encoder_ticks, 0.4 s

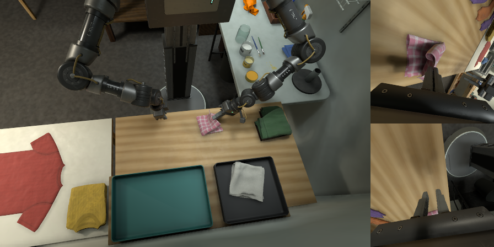R joints 62 35 -102 109 -55 -26 67, 385 -157 888, 1 24 -97, -100 4 0, 19. L joints 55 39 -104 96 -22 -3 -43, 428 114 869, 7 -66 -75, 8 -75 66, 2. Torso joints 914. Base. Camera 827 -165 1831, -37 11 -92, 16 99 5
2755,2442,882,3289,1427,1752,2805,19,2672,2491,870,3135,1802,2010,1554,2,914,0,0,2048

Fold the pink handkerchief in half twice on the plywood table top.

2755,2442,882,3288,1428,1752,2804,19,2604,2516,884,3053,1900,2165,1472,2,914,0,0,2048
